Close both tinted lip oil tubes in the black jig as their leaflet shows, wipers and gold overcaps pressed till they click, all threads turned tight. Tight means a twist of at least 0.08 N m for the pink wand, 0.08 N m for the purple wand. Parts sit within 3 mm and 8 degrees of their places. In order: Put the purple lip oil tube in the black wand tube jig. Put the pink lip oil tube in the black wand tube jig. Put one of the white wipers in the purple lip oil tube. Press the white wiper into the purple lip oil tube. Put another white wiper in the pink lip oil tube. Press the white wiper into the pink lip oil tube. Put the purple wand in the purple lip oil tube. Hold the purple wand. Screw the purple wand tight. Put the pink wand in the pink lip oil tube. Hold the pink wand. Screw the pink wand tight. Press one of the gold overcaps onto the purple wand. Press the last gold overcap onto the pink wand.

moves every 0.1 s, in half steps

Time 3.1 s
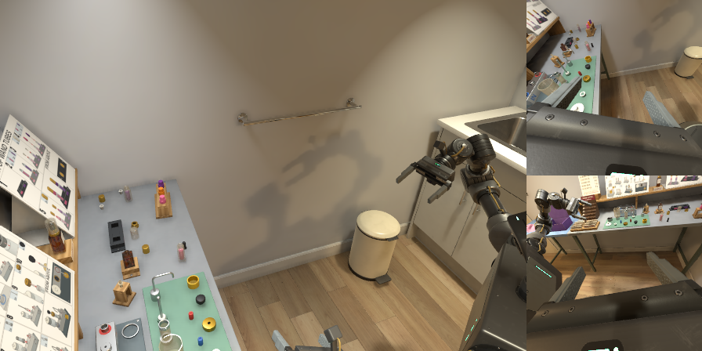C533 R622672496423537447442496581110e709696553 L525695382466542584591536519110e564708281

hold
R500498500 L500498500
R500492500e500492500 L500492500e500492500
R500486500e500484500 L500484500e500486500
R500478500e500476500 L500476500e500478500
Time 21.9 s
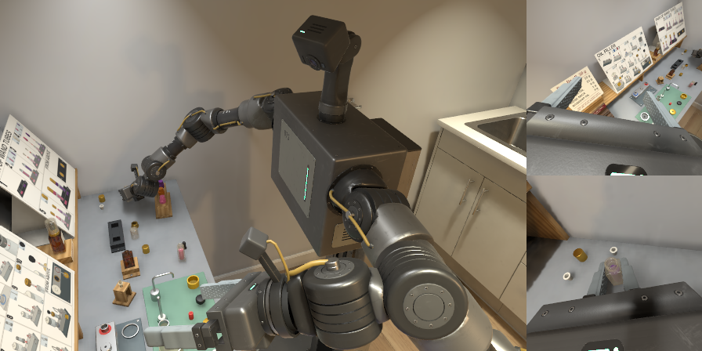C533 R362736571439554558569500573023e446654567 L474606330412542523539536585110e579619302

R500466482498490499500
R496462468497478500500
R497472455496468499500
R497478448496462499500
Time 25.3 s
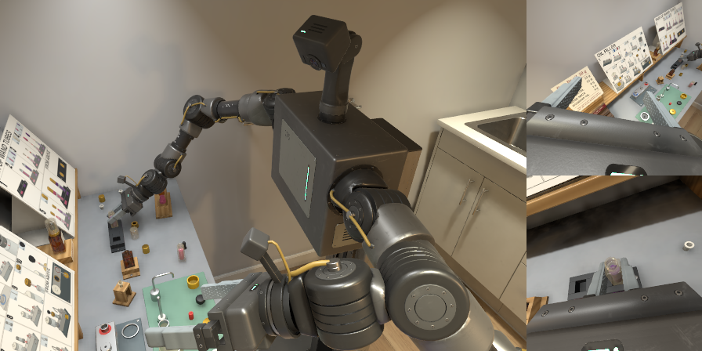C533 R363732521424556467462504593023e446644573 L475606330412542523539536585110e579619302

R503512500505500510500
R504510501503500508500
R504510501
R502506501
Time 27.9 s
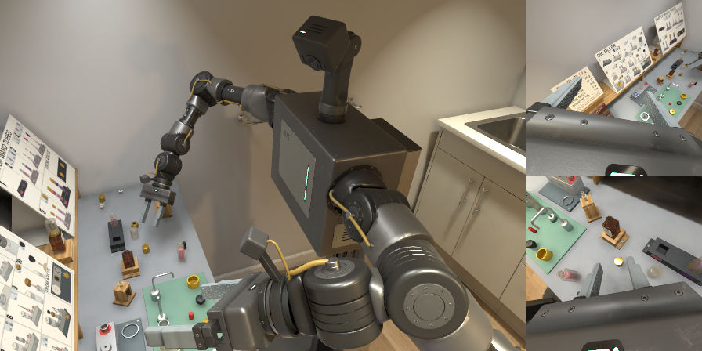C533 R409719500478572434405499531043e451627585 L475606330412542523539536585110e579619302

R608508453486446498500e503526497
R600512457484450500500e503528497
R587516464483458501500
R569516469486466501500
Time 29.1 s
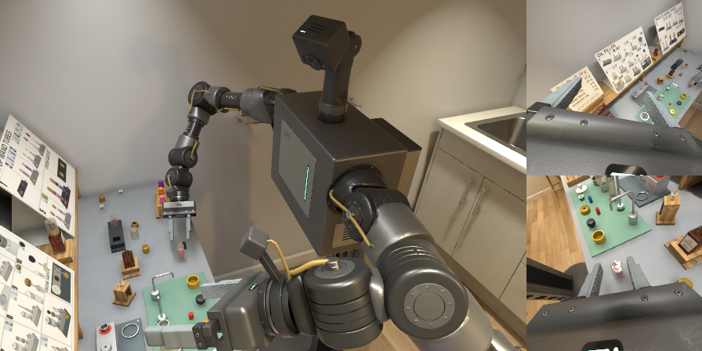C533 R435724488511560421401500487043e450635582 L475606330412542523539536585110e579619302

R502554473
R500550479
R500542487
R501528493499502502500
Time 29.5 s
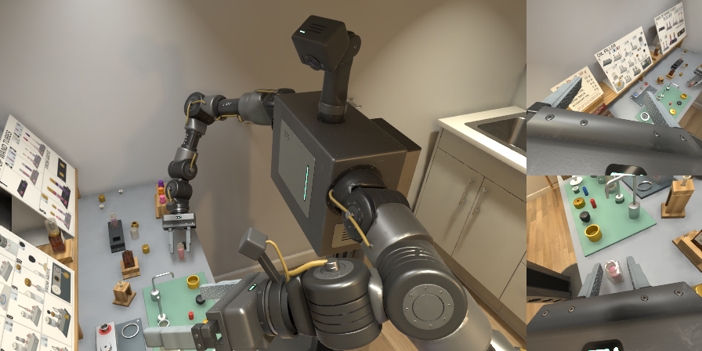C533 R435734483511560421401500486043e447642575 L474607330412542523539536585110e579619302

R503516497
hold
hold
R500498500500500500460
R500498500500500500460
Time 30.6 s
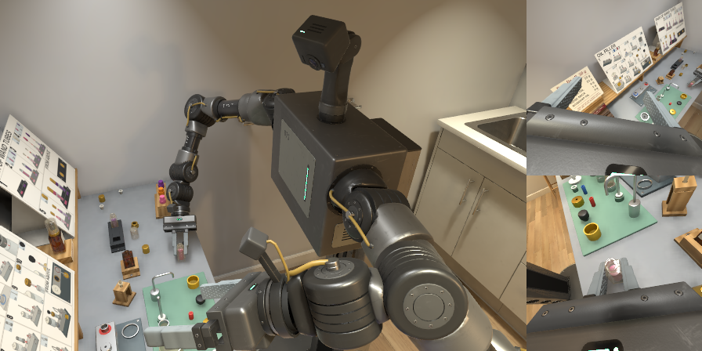C533 R436736483510560421401500487023e447644575 L474606330412542523539536585110e579619302

R492480503500504500500
R482460506501512498500
R464452508503524500500
R451460511501532498500
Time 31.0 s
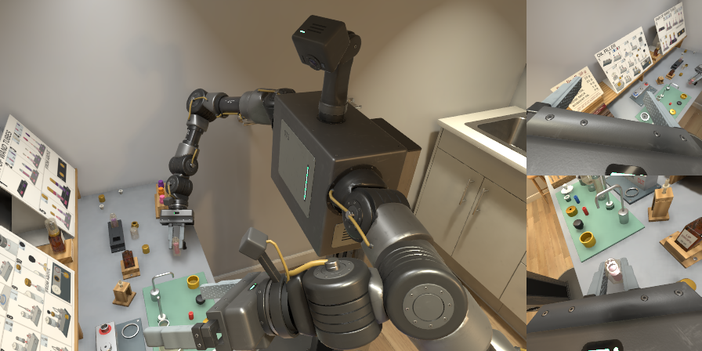C533 R431729484502561421400500498023e448640578 L474606330412542523539536585110e579619302

R439470516503538497500e511482520
R431478520503540497500e508486515
R428486517503540497500e505494507
R428494520503540497500e505500504
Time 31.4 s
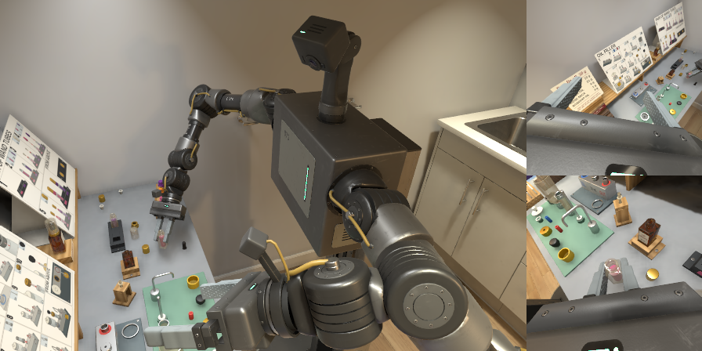C533 R419725487484562423402502522023e450638581 L474606330412542523539536585110e579619302

R428498520500542497500e503502503
R429500521500542497500
R428500523501542498500
R428500523503540497500
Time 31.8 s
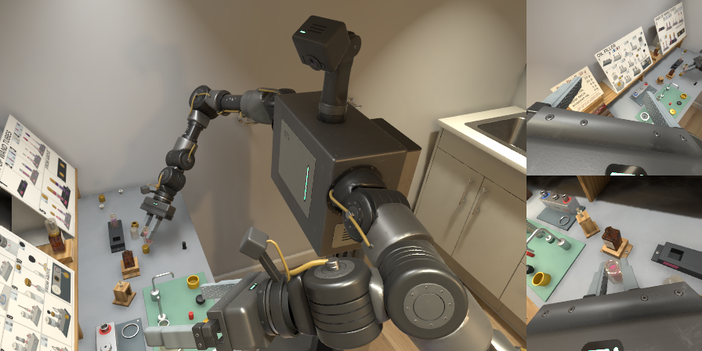C533 R403725492462563432414504552023e450638581 L474606330412542523539536585110e579619302

R429502521501540496500
R428502523501542496500
R431502522500542497500
R431502522500540497500
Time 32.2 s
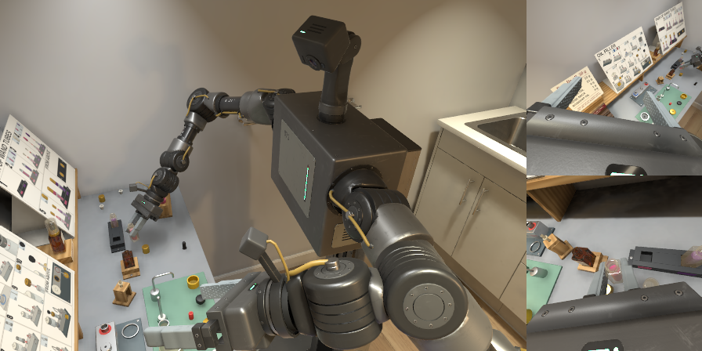C533 R388725497447565445433507574023e449640579 L474606330412542523539536585110e579619302

R432504524500540497500
R434506525501540496500
R439506522500536497500
R446506520500532497500
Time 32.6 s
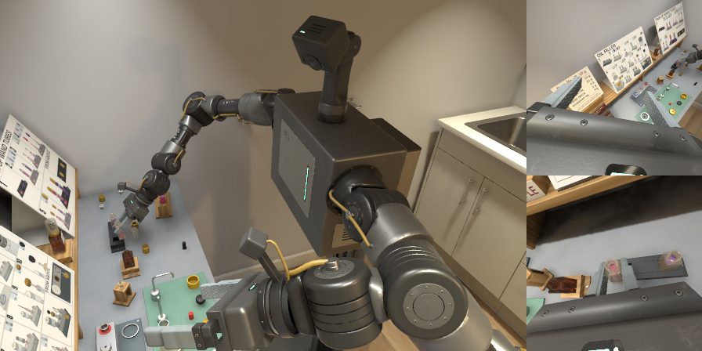C533 R377726501437566459452509587023e446642574 L474606330412542523539536585110e579619302

R460510513500524497500e484504476
R474512509500516500500
R488510505
hold
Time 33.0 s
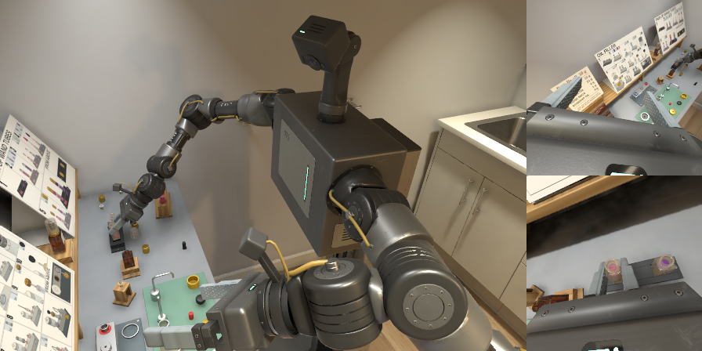C533 R370729503433566467463509592023e443644570 L474607330412542523539536585110e579619302

R500500500
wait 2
R500502500
R501506498501500498500
R500508500
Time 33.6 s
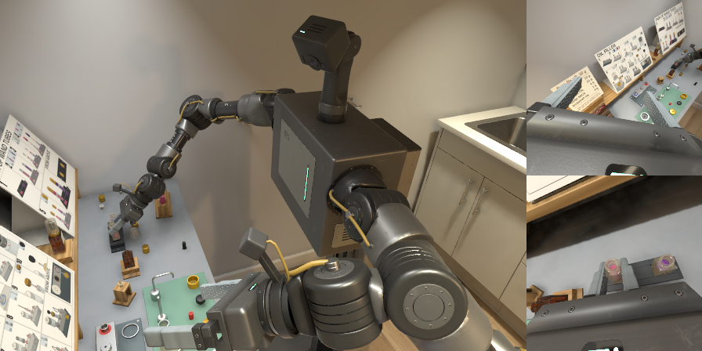C533 R370729503433567467463509592023e443644570 L474606330412542523539536585110e579619302

R496506502
R493504505
R496506502502500504500
R499508502503500508500
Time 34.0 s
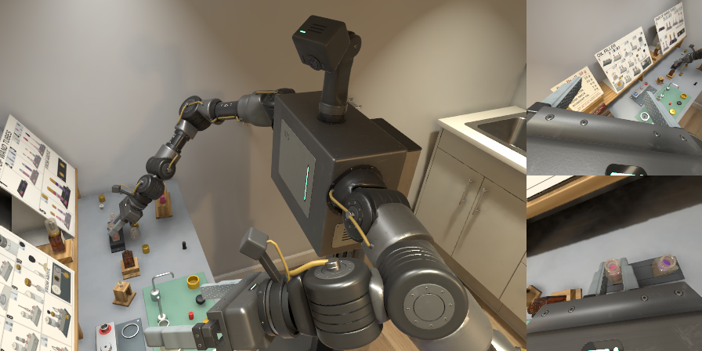C533 R370730503434567467463509592023e443644569 L474606330412542523539536585110e579619302

R500510500505500512500
R500508500504500511500
R503510500505502510500
R503510500503502508500
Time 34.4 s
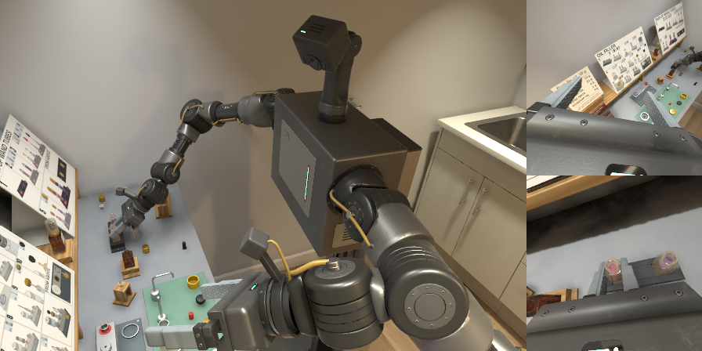C533 R371732503429563469462503593023e444647568 L475606330412542523539536585110e579619302

R503510500503500508500
R503508500
R501508498
R500506500
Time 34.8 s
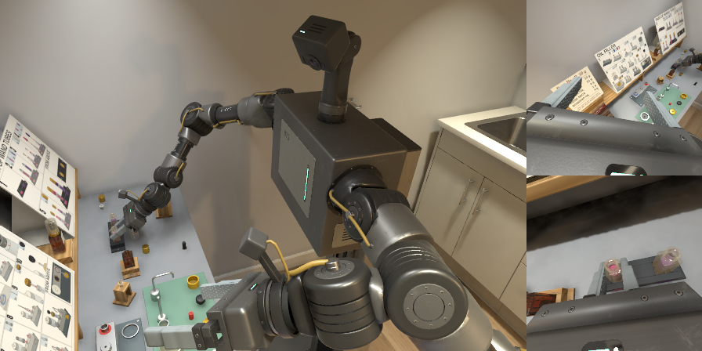C533 R371734502426560470462500593023e444650568 L474606330412542523539536585110e579619302

R500502500
hold
hold
R500500500500500500517
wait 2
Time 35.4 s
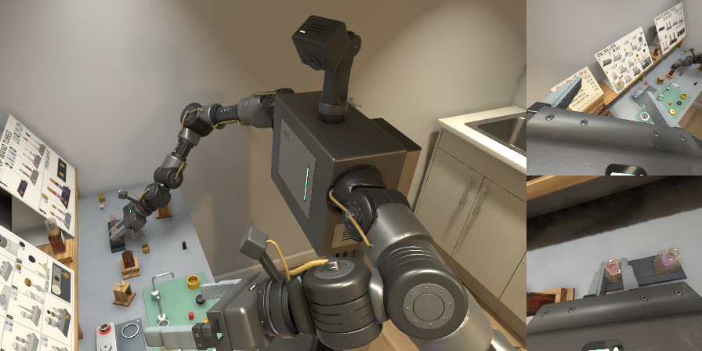C533 R371734502426560470462500593025e444650568 L474606330412542523539536585110e579619302

hold
hold
hold
R500490500500500500496
R500464500
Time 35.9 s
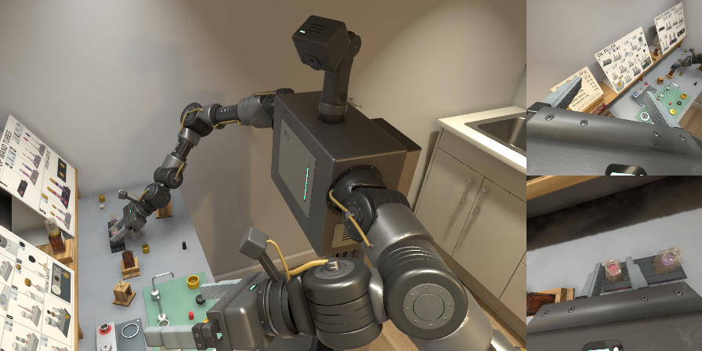C533 R371734502426561470462500593040e444649568 L474606330412542523539536585110e579619302

R498434506500504500500
R490416521500512503500
R479420540499518504500
R463446568499520504500e509466529
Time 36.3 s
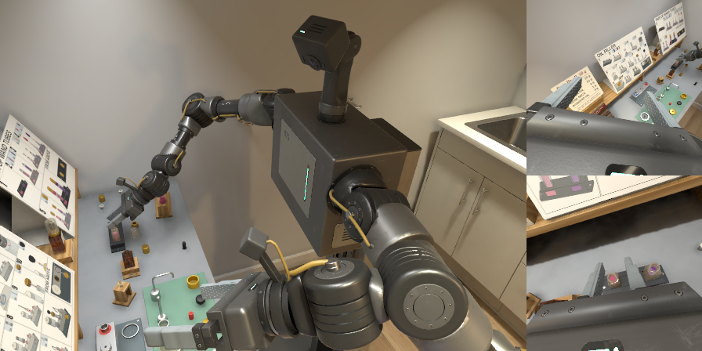C533 R369719506423559475469500595036e445642574 L475606330412542523539536585110e579619302

R453478589499520504500e512480523
R449496599499520504500e511490518
R450500602499522504500
R450500602499522504500
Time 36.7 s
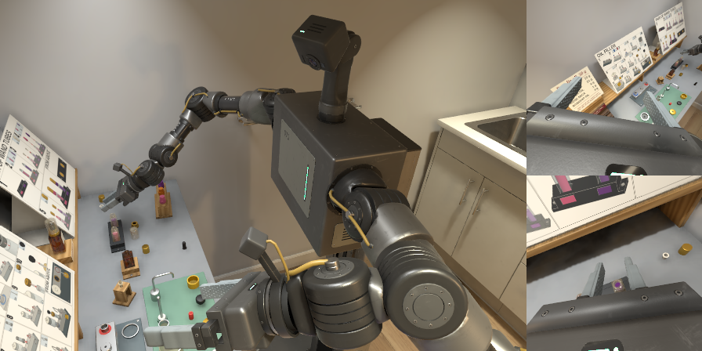C533 R359716525419557486483500598036e448639578 L474606330412542523539536585110e579619302

R451504600499520504500
R452516596499520504500
R457532587502520504500
R466546571502518504500
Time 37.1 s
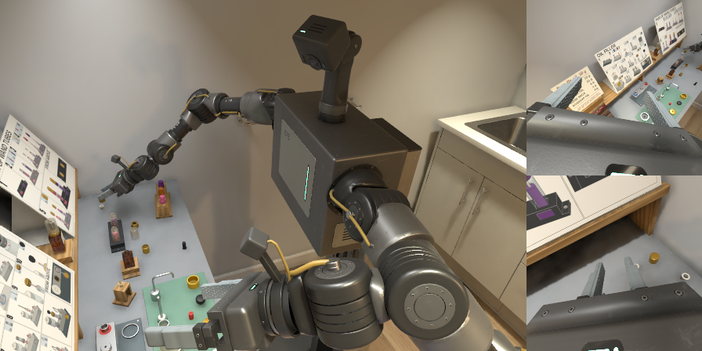C533 R350719544416554497497500600036e448641577 L475606330412542523539536585110e579619302

R473550553500516503500
R482544537500512503500
R489532525500510503500
R495516512
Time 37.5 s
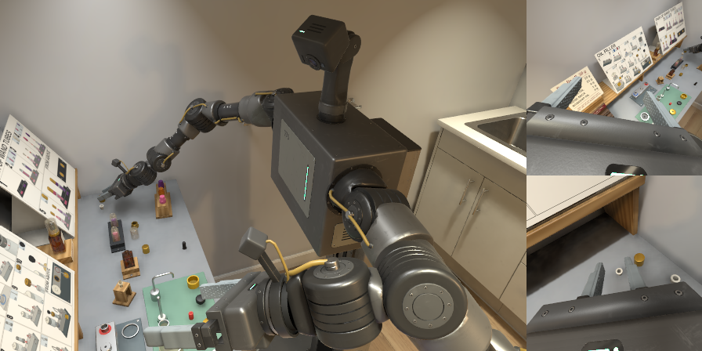C533 R345728553415553505505500600036e447648572 L474606330412542523539536585110e579619302

hold
hold
R493518499
R484536500
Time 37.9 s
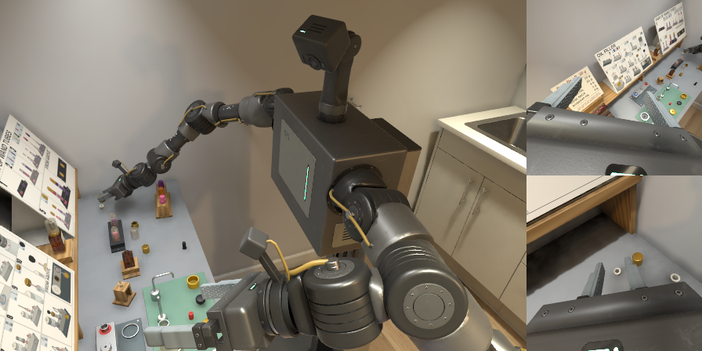C533 R345730554415552505506500600036e447650571 L475606330412542523539536585110e579619302

R483548498
R486544501
R492534501
R497522500
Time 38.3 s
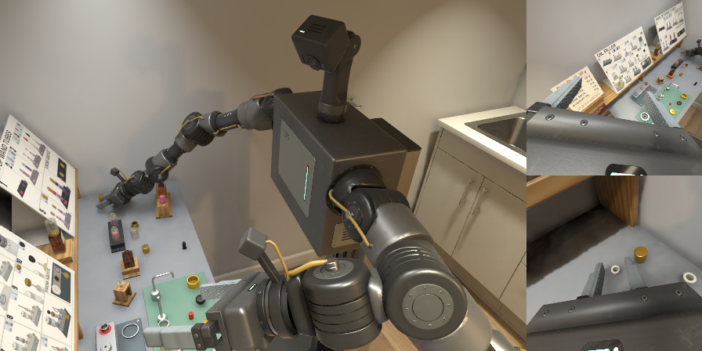C533 R342738554415553505506500600036e445657563 L474607330412542523539536585110e579619302

R500510500
R500506500
hold
R500500500500500500464
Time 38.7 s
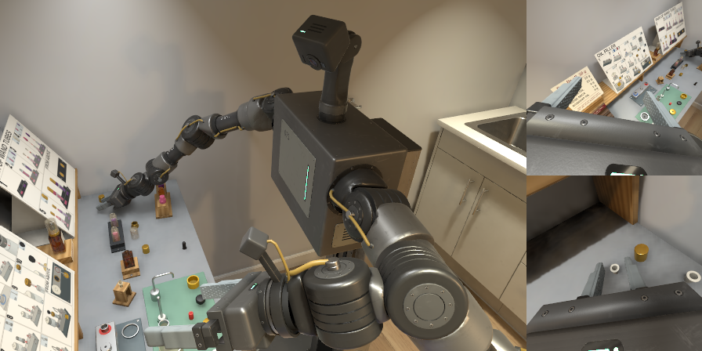C533 R342740554415552505506500600036e445659561 L474606330412542523539536585110e579619302

hold
hold
hold
hold
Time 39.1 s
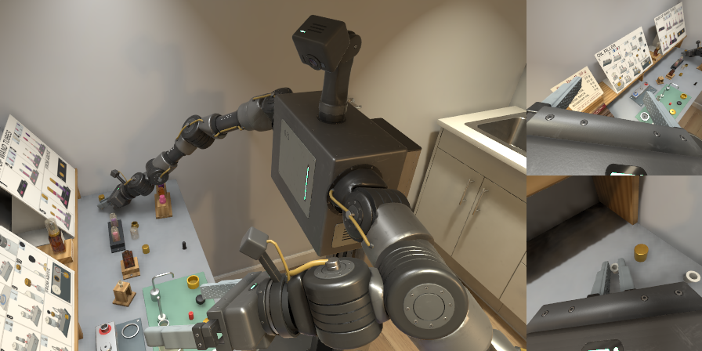C533 R342740554415552505506500600015e445659561 L474606330412542523539536585110e579619302

hold
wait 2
R505476494500498500500
R510452485500494500500e499450541
R522428471500488500500
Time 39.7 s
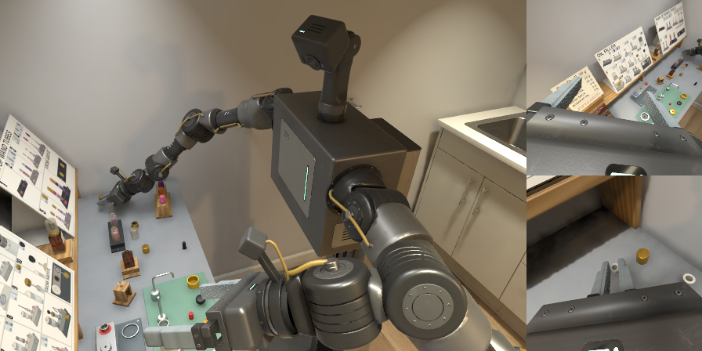C533 R343734552415552503504500600015e445655565 L474607330412542523539536585110e579619302

R533420455500482500500
R544422443500478500500
R550432432498478499500
R558458423498478499500
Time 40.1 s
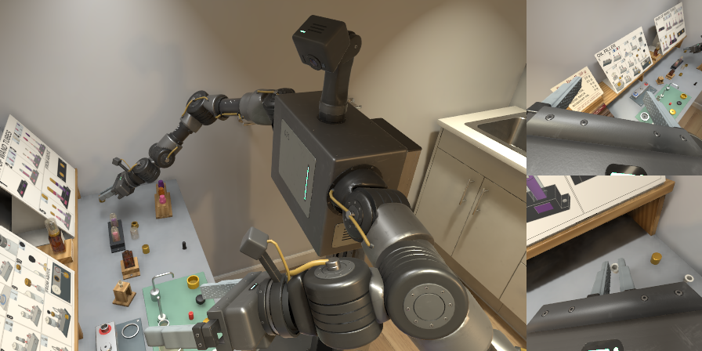C533 R352719540415553492490500600015e448642577 L475606330412542523539536585110e579619302

R562480416500478500500
R559498422500478500500
R551502431500482500500
R539506449500488500500
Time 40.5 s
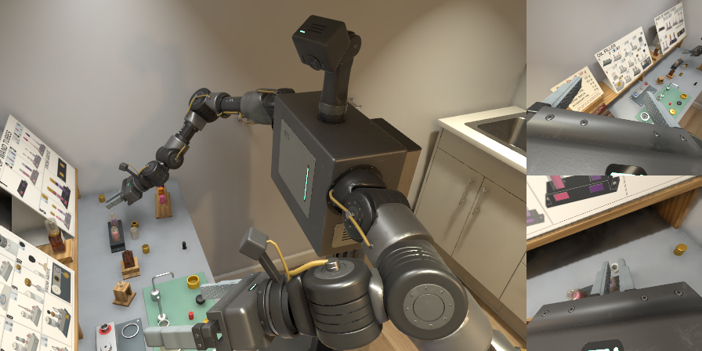C533 R363718525417553481477500597015e450641580 L474606330412542523539536585110e579619302

R524510466500492500500
R512510484
hold
hold
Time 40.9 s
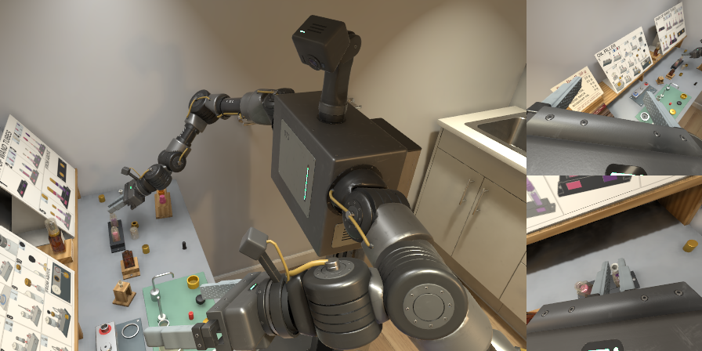C533 R365720522418553479475500597015e450642579 L474606330412542523539536585110e579619302

hold
R502502501
R504506501
R504510501
R502512501
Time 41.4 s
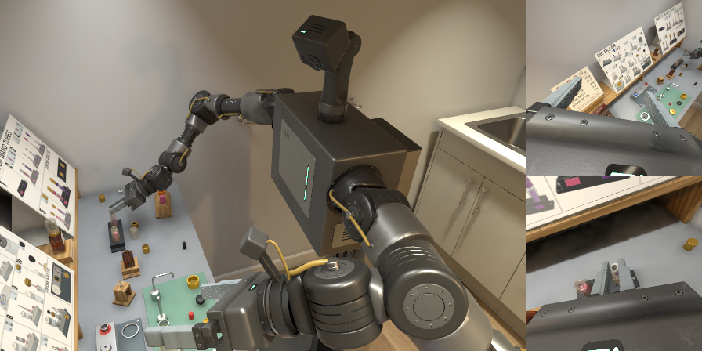C533 R366721522418553479475500597015e450643579 L474606330412542523539536585110e579619302

R502512501e495502493
R502512501
R500508500
hold
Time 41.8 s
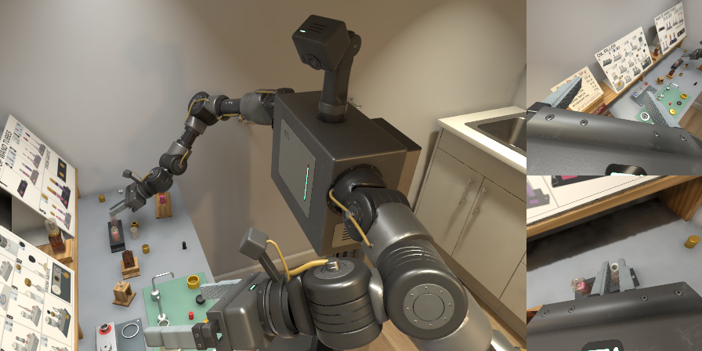C533 R366723522418553479475500597015e449643578 L474606330412542523539536585110e579619302

hold
hold
R500500500500500500510
R500500500500500500509
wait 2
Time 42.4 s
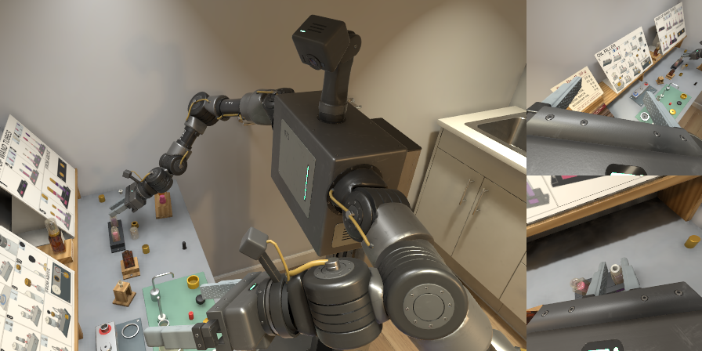C533 R366723522418553479475500597025e449644578 L474606330412542523539536585110e579619302

R500498500
R498492499
R498488499
R498488499499500502476
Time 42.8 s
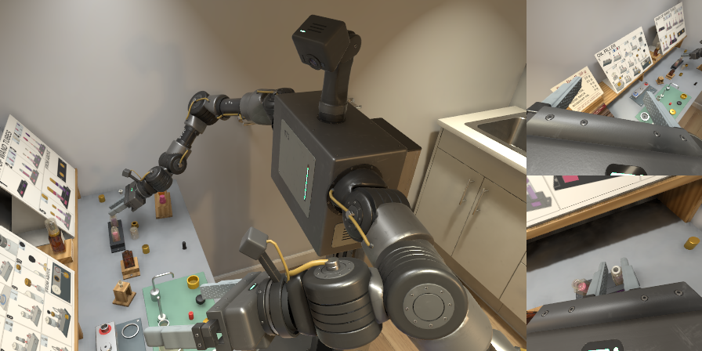C533 R366722522418553479475500597017e449643578 L474606330412542523539536585110e579619302

hold
hold
hold
R499502502
R499508502
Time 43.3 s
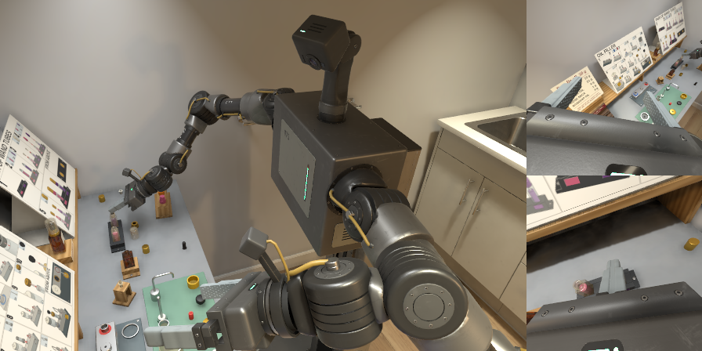C533 R365721522417552479475500597000e450643578 L474606330412542523539536585110e579619302

R500512500
R501512498
R500512500
R500512500
